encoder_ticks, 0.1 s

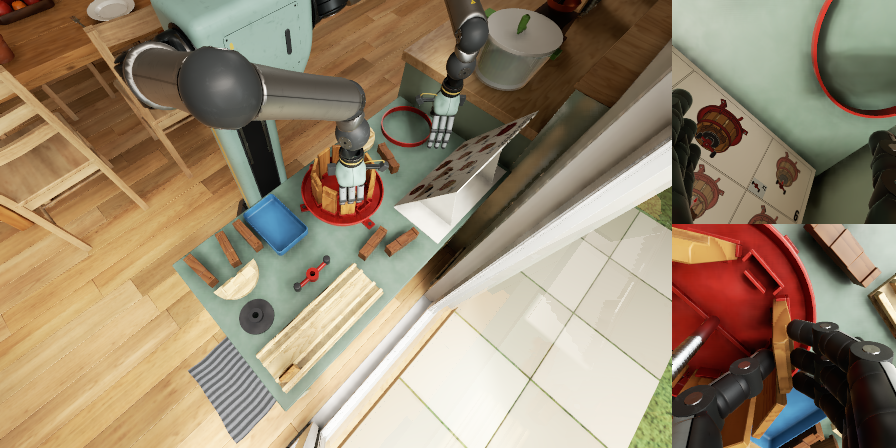R joints 119 4 -121 115 -55 13 -126, 422 1 170, 5 -2 -100, 80 -60 5, 10, tips 0 -15 145, 23 11 147, 0 12 147, -23 12 147. L joints 120 73 -132 115 -74 1 81, 425 422 135, 0 1 -100, -67 74 0, 126, tips 0 76 145, 23 -74 147, 0 -74 147, -23 -74 147. Torso joints 716. Base. Camera 722 -365 912, -31 33 -89, 70 71 2
3401,2097,671,3353,1425,2194,614,10,0,-15,145,23,11,147,0,12,147,-23,12,147,3411,2876,541,3356,1207,2063,2971,126,0,76,145,23,-74,147,0,-74,147,-23,-74,147,716,0,0,2048

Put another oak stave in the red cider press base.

3403,2098,674,3356,1424,2196,617,11,0,-16,145,23,12,147,0,13,147,-23,13,147,3411,2876,540,3356,1207,2063,2971,126,0,76,145,23,-74,147,0,-74,147,-23,-74,147,716,0,0,2048
